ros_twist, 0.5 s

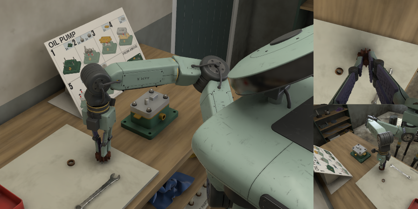R 617 125 63, 0 0 -100, -90 -44 0, 12. Base. Camera -154 598 848, 61 -55 -57, -67 -75 1

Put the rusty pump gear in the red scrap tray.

twist: {linear: {x: 0.000, y: 0.000, z: 0.030}, angular: {x: 0.00, y: 0.00, z: 0.00}}
gripper: {position: 0.001}
cmd_vel: {linear: {x: 0.000, y: 0.000}, angular: {z: 0.000}}
